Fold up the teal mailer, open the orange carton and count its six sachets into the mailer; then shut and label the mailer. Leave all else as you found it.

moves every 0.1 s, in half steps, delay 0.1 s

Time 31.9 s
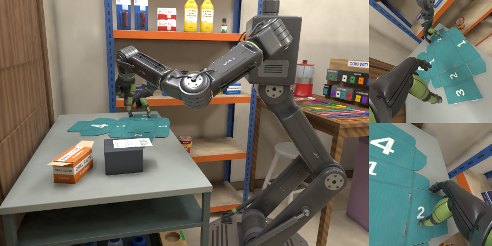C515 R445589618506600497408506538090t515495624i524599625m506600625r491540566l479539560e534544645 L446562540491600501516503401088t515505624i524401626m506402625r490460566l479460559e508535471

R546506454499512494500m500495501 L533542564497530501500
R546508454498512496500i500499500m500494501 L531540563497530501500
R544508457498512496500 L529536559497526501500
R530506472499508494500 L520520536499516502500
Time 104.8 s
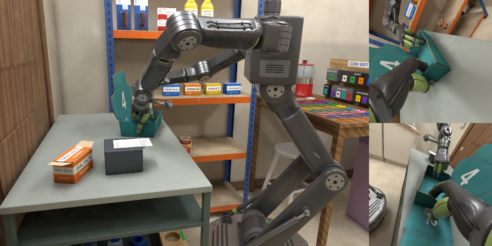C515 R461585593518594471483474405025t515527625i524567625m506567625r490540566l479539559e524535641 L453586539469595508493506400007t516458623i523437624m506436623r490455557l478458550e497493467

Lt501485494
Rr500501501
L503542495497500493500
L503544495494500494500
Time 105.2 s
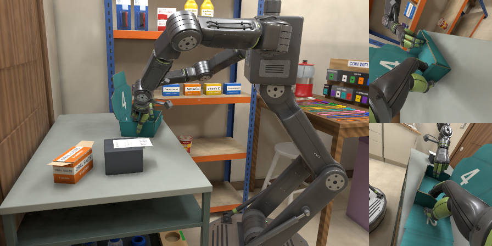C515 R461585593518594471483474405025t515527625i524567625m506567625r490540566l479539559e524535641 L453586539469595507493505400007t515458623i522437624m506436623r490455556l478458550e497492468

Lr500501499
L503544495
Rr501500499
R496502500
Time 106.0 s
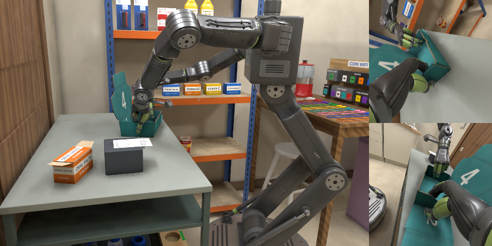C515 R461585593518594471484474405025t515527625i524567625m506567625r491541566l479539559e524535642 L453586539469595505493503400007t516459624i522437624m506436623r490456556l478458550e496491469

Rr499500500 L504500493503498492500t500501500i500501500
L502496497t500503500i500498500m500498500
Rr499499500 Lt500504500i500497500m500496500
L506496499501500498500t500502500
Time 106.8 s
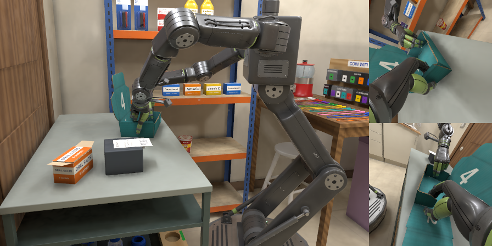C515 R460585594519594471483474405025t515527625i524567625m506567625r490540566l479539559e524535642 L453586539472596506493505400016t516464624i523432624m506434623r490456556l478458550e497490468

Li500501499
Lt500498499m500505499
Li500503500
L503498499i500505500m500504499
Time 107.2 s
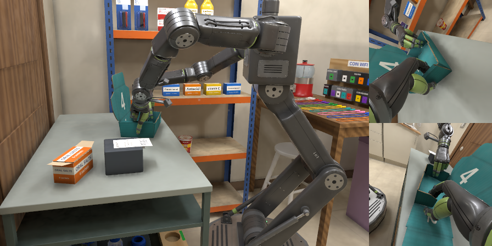C515 R460585593519594471483474405025t515527625i524567625m506567625r490540566l479539559e524535642 L454586539472596506493505400014t515464624i523434624m506437623r490455556l478458550e497490468

L506496499i500505500m500504499
L507496500t501497500
Lt501496499
Li500503500
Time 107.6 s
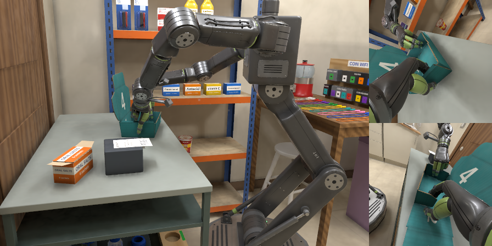C515 R460585593519594471483474405025t515527625i524567625m506567625r490540566l479539559e524535642 L454586539473596506493505400011t516464624i523437624m506439623r490455556l478458550e497490468

Lm499503498
Lt500496499
Li499503499
Li501500500m500498502r500504510l501502508
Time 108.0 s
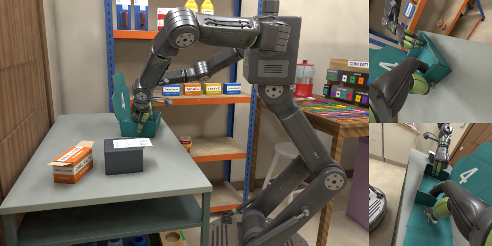C515 R460585593519594471483474405025t515527625i524567625m506567625r490540566l479539559e524535642 L454586539473596506493505400010t516464624i523439624m506440622r490455556l478458550e497490468

L501492498t501486495i500504499m500502501r500504508
L501488498t502476490i499510497m500507498r500502503l501501504
L503492499504500500500t502475488i498513495m500511495r500500497l500500498
L503498499507500500500t502477488i498513495m500510494r500500497
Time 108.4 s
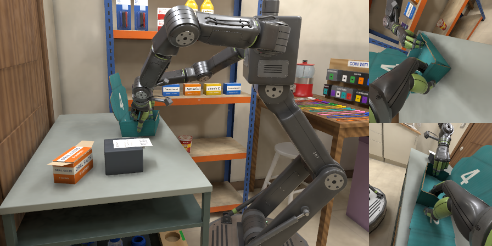C515 R460585593519594471483474405025t515527625i524567625m506567625r490540566l479539559e524535642 L454584538472596507493505400004t516459623i523439624m506440623r490459562l479460557e497489467

L504500498513500499500t502480490i498512495m500509495r500500497l500499498
L501498498517500496500r500499497l501499498
L500498496517500496500t502477489i498514495m499511495
L500498496514500500500t503473486i498515494m499513494r500499497l500499498
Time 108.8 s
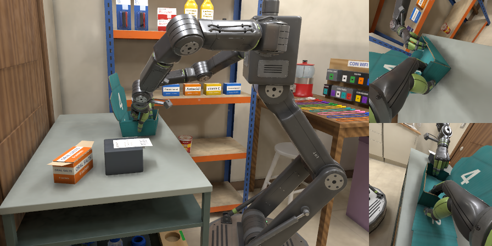C515 R460585593519594471483474405025t515527625i524567625m506567625r490540566l479539559e524535642 L454584538474595517493516402004t516459622i523440624m506440623r490458558l479459553e500497461

L502498497509500501500t503470483i498517493m499515492
hold
L502498501t504469483i498519492m498517491l500500499
hold
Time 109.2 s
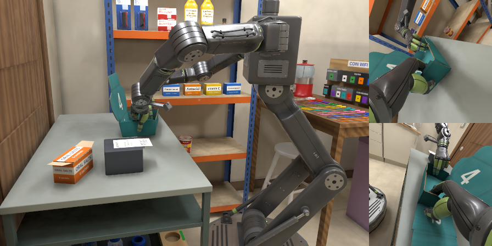C515 R460585593519594471483474405025t515527625i524567625m506567625r490540566l479539559e524535642 L454584538474594521493519402003t516458622i523440624m507440623r490457557l478458552e502499458

hold
hold
hold
L503496502
hold
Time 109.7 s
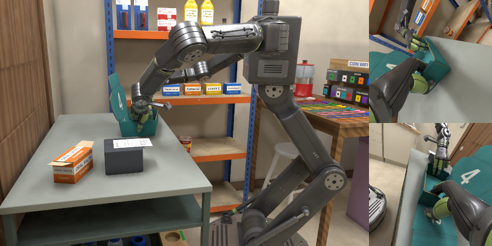C515 R460585593519594471483474405025t515527625i524567625m506567625r490540566l479539559e524535642 L454584538474594521493520402003t516458622i524440624m503441623r490457556l478459551e501499459

L502496501
hold
hold
L502500501493498500500t503472485i497516493m502515491r500499499
L502502504485500502500t502477490i497513495m502513493
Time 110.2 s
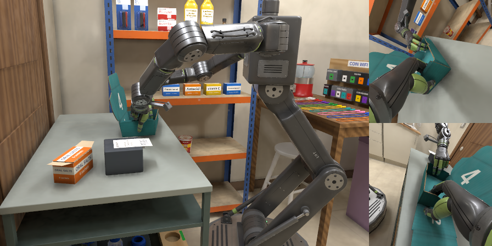C515 R460585593519594471483474405025t515527625i524567625m506567625r490540566l479539559e524535642 L454584538474595518494517402003t516458622i524440624m503441623r490457556l478459551e501498460

L504504505480500501500t501483493i497511496m502511494l500499500
L502506504482500503500t500490497i498508498m502507497l500499499
L502508501489500502500t499492497i499507498m501505497
L503512499t499492497i499506498m500504498
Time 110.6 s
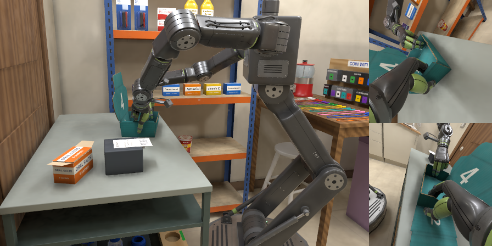C515 R460585594519594471483474405025t515527625i524567625m506567625r490540566l479539559e524535642 L454586539472596507493505400004t516460623i523441625m506442623r490456556l478458550e497491467

Lt499490497m500504498l501500501
L502512497498500499500t500489496
Lt501487496i499507498m500505498
Lt500488496
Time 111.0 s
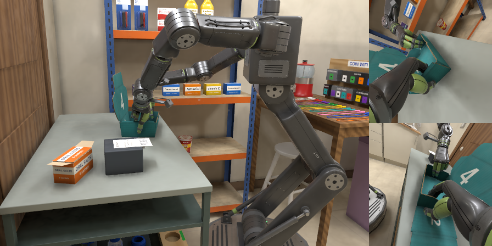C515 R460585593519594471483474405025t515527625i524567625m506567625r490540566l479539559e524535642 L454586539472596506494505400004t516460623i522441624m506442622r490456555l478458551e497491468

Li500506498
L502522497t500489496
L502530497
L502536497498500499500t501486494i499505498m500502500
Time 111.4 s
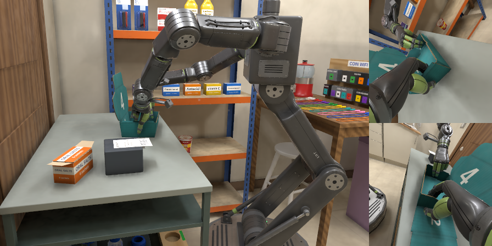C515 R460585593518594471483474405025t515527625i524567625m506567625r490540566l479539559e524535642 L454586539471596507494505400004t516461623i523441624m506442622r490456555l478458551e497491468

L502542497495500497500
hold
hold
Lt501485495i500504499
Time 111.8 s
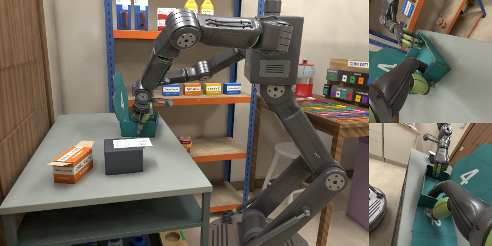C515 R461585593518594471483474405025t515527625i524567625m506567625r490540566l479539559e524534641 L454587539470595505494503400005t516462623i523442624m506442622r490456554l478458551e496491469

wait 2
L505542496498500496500
L505544496496500495500
hold
L506544494
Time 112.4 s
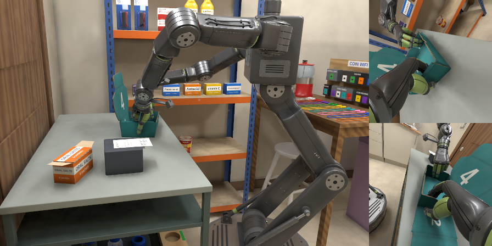C515 R461585593518594471483474405025t515527625i524567625m506567625r490540566l479539559e524535641 L454587539469595504494502400005t516462623i523442624m506443622r490457554l478458551e496490470

hold
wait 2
L506546494497502493500t500486496i499503499m500501500
L506548494494502494500t500488496i499502499m500500501
hold
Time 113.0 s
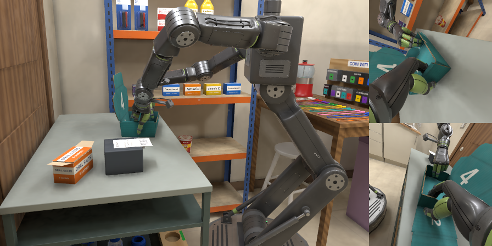C515 R461585593518594471483474405025t515527625i524567625m506567625r490540566l479539559e524535641 L454587539469595503494501400005t516462623i523442624m506443623r490457553l478458551e496489472

L506546494t500489496m500499500
Lt500489497i500502500
Li500501500
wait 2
L505520492508500491500t500492498r500500501
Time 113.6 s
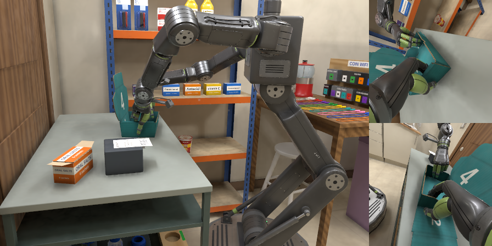C515 R461585593518594471483474405025t515527625i524567625m506567625r490540566l479539559e524535641 L454587540468595502493500400007t517463624i523442624m506441623r490457552l478458551e495489472

L506500490516500489500t500497499i500501500
L504496493514500493500t500502500i500499500m500499500r500500499
Lt501504500i500497500m500497500
L507498497m500497500
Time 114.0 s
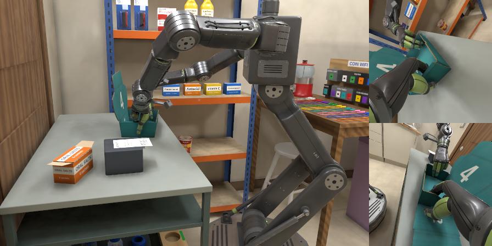C515 R459586594519594471483474405025t515527625i524567625m506567625r490540566l479539559e524535642 L454586539472596509493507400009t516464624i523441624m506441623r490457553l478458551e498492466

hold
Lt500501500r500500501
Lm500499500
Lt500500499
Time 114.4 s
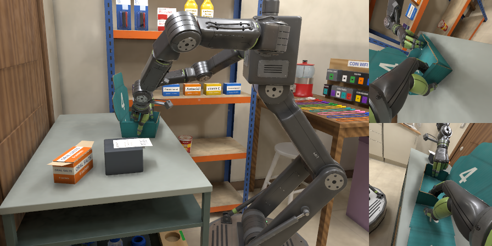C515 R460585594519594471483474405025t515527625i524567625m506567625r490540566l479539559e524535642 L454586539473596509494508401016t517468624i523437624m506438623r490457553l478458551e498493465

Lm500501500
Lm500502500
hold
L503500499
Lm500501500
L503500499i500501499
hold
Lt500500501m500501500
hold
L503498499t498497501i501495502m500496502r500503513l501503508
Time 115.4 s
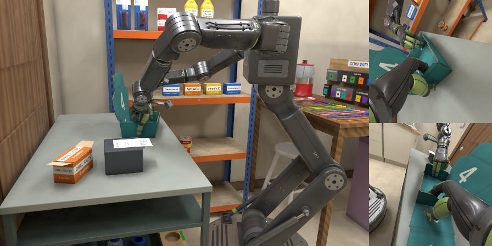C515 R460585593519594471483474405025t515527625i524567625m506567625r490540566l479539559e524535642 L454586539472596509494508401016t517469624i523438624m506439623r490457554l478458551e498493465

L501494498t498495500
L501492498503500499500t499499499i500497501m500498501
L501498498506500499500t501485495i499507498m500509497r499499503l500500501
L502500501511500498500t504472487i498515495m499517492r499499498l500500498
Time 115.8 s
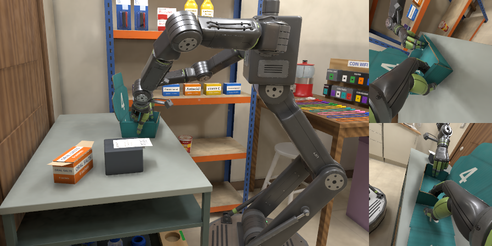C515 R460585593519594471483474405025t515527625i524567625m506567625r490540566l479539559e524535642 L454585538473595511494510401016t515466624i523434625m506437625r490460564l479461559e499493464

L501500498515500498500t505463480i498519493m499521489r500500497
L500500496515500498500t505466481m499516491r500500497l501500497
L501498498515500498500t504467482m498515492r500499497
Rr501500500 L501498498514500497500l501499498
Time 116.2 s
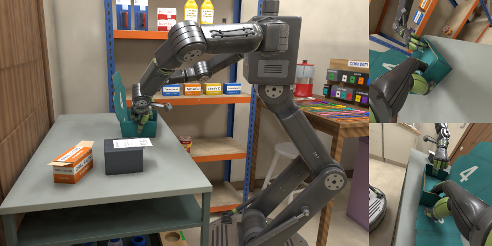C515 R460585593519594471483474405025t515527625i524567625m506567625r490540566l479539559e524535642 L454586538474594522493521402004t516460622i523441623m505443623r490458561l479461556e502501458

Lr500499497l500499498
L500498500l500500498
Rr500499500 Lr500499498l500500498
hold
L502498501497498501500t502483493i499506498m504509496r500500499
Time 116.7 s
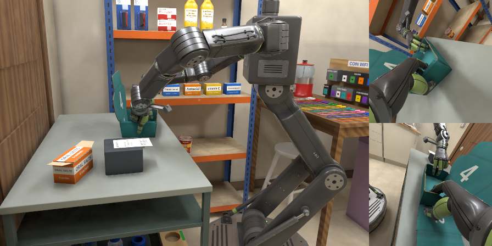C515 R460585593519594471483474405025t515527624i524567625m506567625r491540566l479539559e524535642 L454586538475594524493523403003t515460622i523441623m500443623r490456558l479460553e503503457

L502496504487498501500t500501500i500501500m500501500r500501501l500500501
Rr499500500 L501496506482500503500t500502500i500498500m499498500
L501498506482500503500t500503500i500497500m498497500
L503498502485500502500m499498500
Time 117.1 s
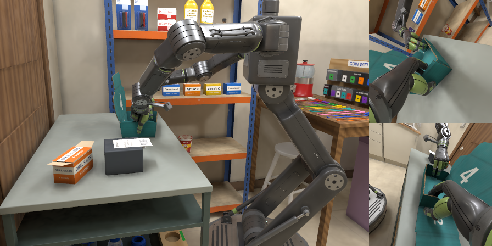C515 R460585593519594471483474405025t515527624i524567625m506567625r490540566l479539559e524535642 L454586539473595515493513401008t515464623i523439624m500442623r490457559l478460554e499495463

Lt500502500m499499500
L503498499t500504500i500498500m500498500r500501501l500500501
Lt500504500m501498500
Lt500504500
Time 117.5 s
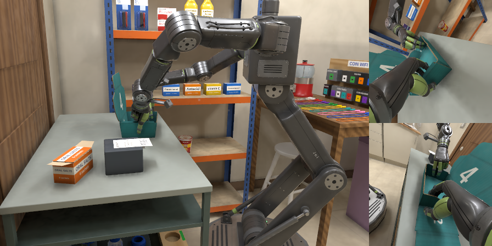C515 R460585593519594471483474405025t515527624i524567625m506567625r490540566l479539559e524535642 L454586539473596510493508401015t515467623i523436624m500439623r490458560l478460554e498492465

Lt500504502i501495502m503498501r500502506l501501505
Lt500499500i500497501m506497501
Lt501486496i499504499m505503499r500501503l501500502
Lt502477492i499511497m503508497r500499497l501500497
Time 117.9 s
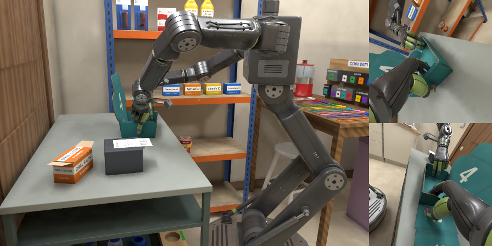C515 R460585593519594471483474405025t515527624i524567625m506567625r490540566l479539559e524535642 L454585539473596510493508401022t515470624i524432625m505436624r490460564l479461559e498492465

Lt502478492i499511497m500510496r500500497l501500497
Lt502480492r500500497
Lt501482493i499509497m499508496r500500497l500500498
Lt501481492i499510497m500509496l500500498
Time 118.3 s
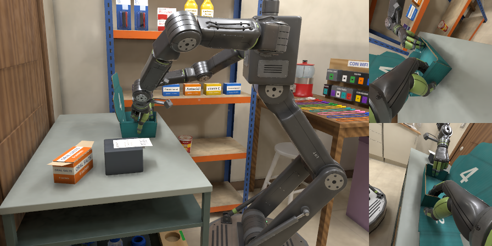C515 R460585593519594471483474405025t515527624i524567625m506567625r490540566l479539559e524535642 L454586538473596510493508401012t516464622i523435624m506439623r490459561l479461556e498492465

Lt502479492i499512497m500511496r500499497l500500498
L501498498506500499500l500499498
L503498499511500498500i498512496m499512495r500499498
L502498497515500498500t502478491i498513496m499513494l500499498
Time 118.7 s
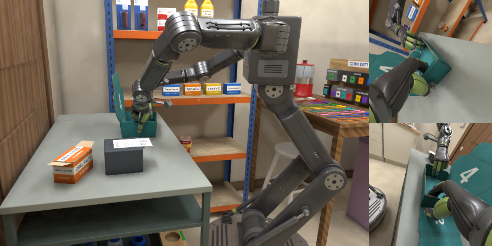C515 R460585594519594471483474405025t515527624i524567625m506567625r490540566l479539559e524535642 L454586539473596512494511401011t516463622i524436625m506439624r490458558l479460553e499495463

L502498497517500499500r499499499l500499499
L500498496514500500500
L501498498510500499500t503477490i498513495m499514493l500499499
L501498498506500499500t504473488i498515495m499516492
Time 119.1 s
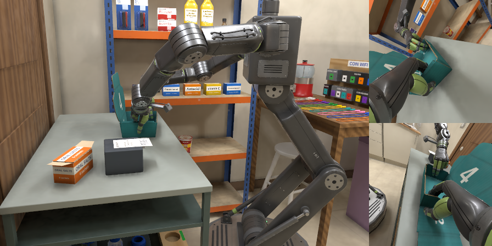C515 R460585593519594471483474405025t515527624i524567625m506567625r490540566l479539559e524535642 L454586538474594523493522403010t515462622i524437625m506439624r490457557l478459552e502502458

Rr501501500 Lt505470485i498517494m499518491r500500499
Lt505468483i498517493
L502498501
hold
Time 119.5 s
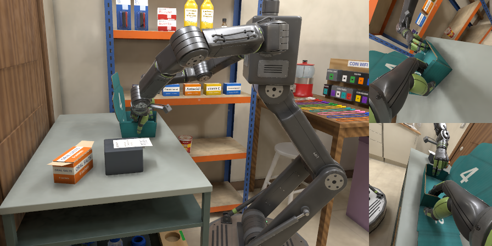C515 R460585593519594471483474405025t515527624i524567625m506567625r491540566l479539559e524535642 L454586538475594524493523403007t515462622i524439624m502441624r490457556l478458551e502502458

hold
Rr499500500 L502496501
hold
hold
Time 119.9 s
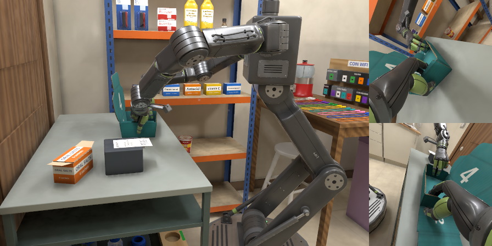C515 R460585593519594471483474405025t515527624i524567625m506567625r490540566l479539559e524535642 L454585538475594523493522403007t515462622i524439624m502441624r490457556l478458551e502502458

L502496504494498501500t504476489i498512495m503513493
L501496506485498502500t501491497i499504499m501504498
L503496507482500503500t500501500i500499500m499499500r500500501
L502496504482500503500t500503500i500497500m498497500
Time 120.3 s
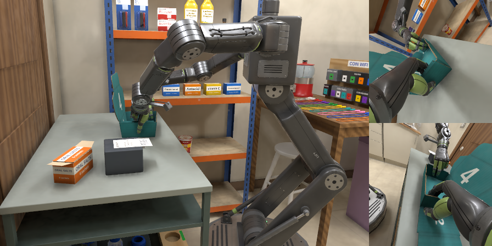C515 R460585593519594471483474405025t515527624i524567625m506567625r490540566l479539559e524535642 L454585539473595514494513401010t515464623i524437625m502440624r490457556l478458551e499496462

hold
hold
hold
Lr500500499
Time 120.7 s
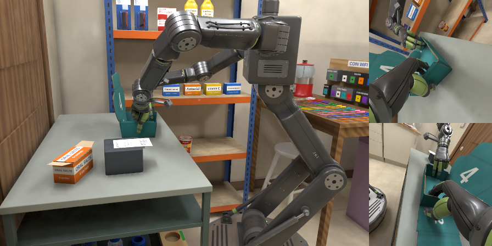C515 R460585593519594471483474405025t515527624i524567625m506567625r490540566l479539559e524535642 L454585539473596510494509401016t515466623i524434625m501437624r490457557l478458551e498492465

hold
Lt499499499
hold
Lt499498499i500502499
Lt500505502i500498501m503498501r500503510l501502509
Lt500502501i500500501m505498500
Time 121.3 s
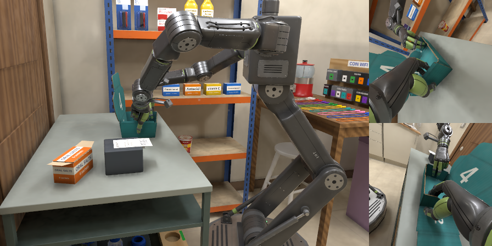C515 R460585593519594471483474405025t515527624i524567625m506567625r490540566l479539559e524535642 L454585539473596510494509401016t515467622i524434625m501437624r490457556l478458551e498492465

L503498499t501495499i499503499m504501499r500501505l501501505
Lt501489497i499506498m502504498r500500497l500499498
Lt501494499i499504499m501502500r500500497
L501498498t500497500r500500497
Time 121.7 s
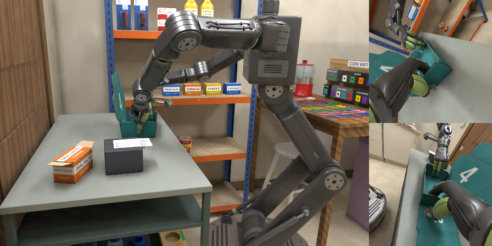C515 R460585593519594471483474405025t515527624i524567625m506567625r490540566l479539559e524535642 L454585539473596510494509401015t515466623i523435625m506438624r490459562l479460556e498493465

Lt500499500m500501500r500500497l500499498
Lt500499500i500502500
Lt501492498i500506499m500505499r500499498
Lt502481493i499511497m500509496
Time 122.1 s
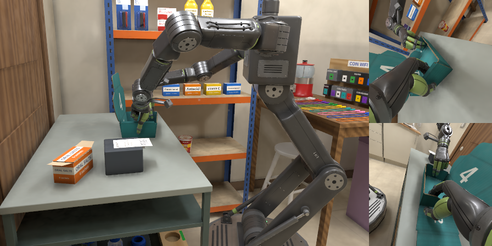C515 R460585593519594471483474405025t515527624i524567625m506567625r490540566l479539559e524535642 L454585538473596510494509401016t515467623i523434625m506437624r490460559l478459554e498493465

Lt503472488i498516495m499514494r500499499l500500499
Lt504474488i498514495m499513494r500499498l500500498
Lt504475488i498515495m499514494
L503496499504500500500t505472486i498515494m500514493r500499498l500500498
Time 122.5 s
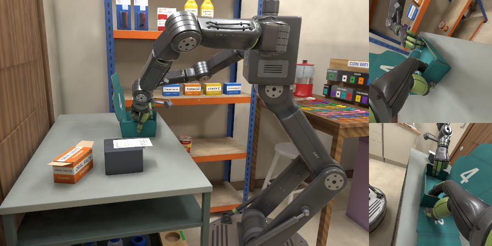C515 R460585593519594471483474405025t515527624i524567625m506567625r490540566l479539559e524535642 L454586538473596510494508401004t515460622i523440624m505442623r490458558l478459553e498492465

L503498499510500499500t505471484m500515492
L504500498515500498500t505469483i497517493m500517491
L502498497518500497500
L500498496515500498500
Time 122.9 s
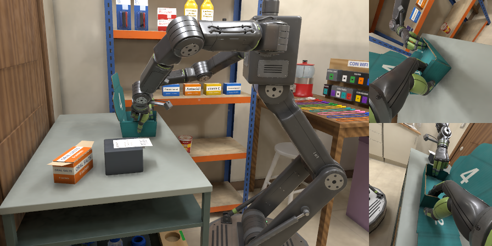C515 R460585593519594471483474405025t515527624i524567625m506567625r490540566l479539559e524535642 L455586539474595518493517402003t514460622i522441624m502443623r490457557l478459551e501499459

L499498497513498499500
hold
hold
Rr501500500
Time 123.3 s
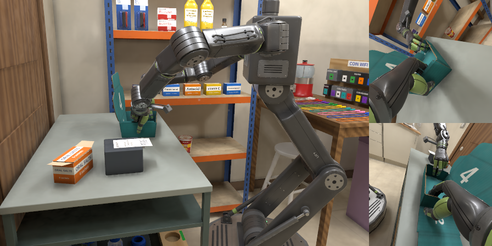C515 R460585593518594471483474405025t515527624i524567625m506567625r490540566l479539559e524535642 L454586538474594524494523403003t513461622i521442624m500444623r490456557l478459551e503503457

hold
L502498501497500501500t505473488i500513495m505514493l501499500
L502500504490500501500t504478490i500510496m505512494
L504504505483500501500t503482493i500509497m503511495
Rr499500500 L504506505480500501500t501485494i498508497m499510495
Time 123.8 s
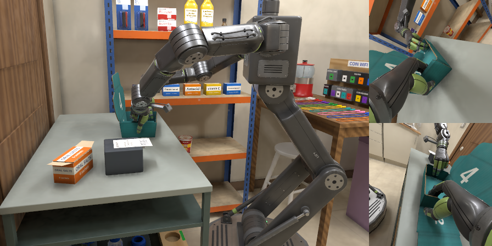C515 R460585593519594471483474405025t515527624i524567625m506567625r491540566l479539559e524535642 L454586538473595518494517402004t515460622i524441625m506443624r490457556l478458551e500497461

L505512503485500502500t500486495m499509495
L504518500493500500500t500487495i499507497m500508496
L503522499t500488496i499506498
Lt502487495m500505498
